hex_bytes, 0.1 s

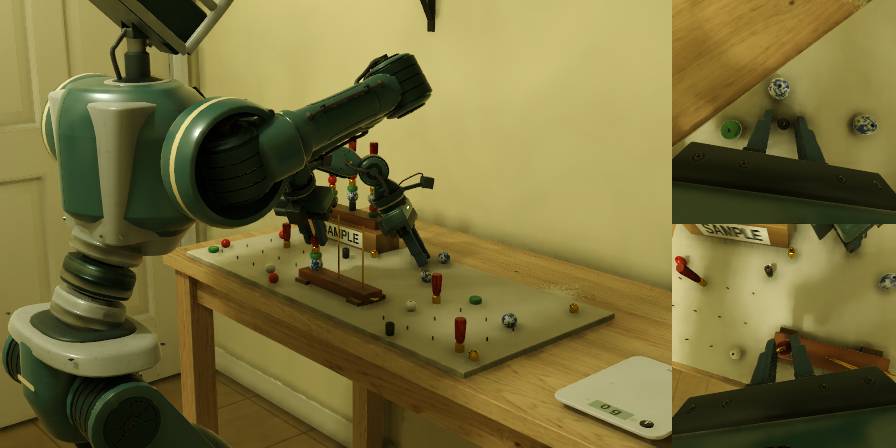R -42 490 1694, 22 86 45, 91 -1 -42, 20. L 175 563 1793, 49 87 -10, -19 0 -98, 31. Base. Camera 590, 0 26 96, 100 1 0

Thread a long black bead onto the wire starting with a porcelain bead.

800800800800800800AD47FB7FF809800800800E6A800800800
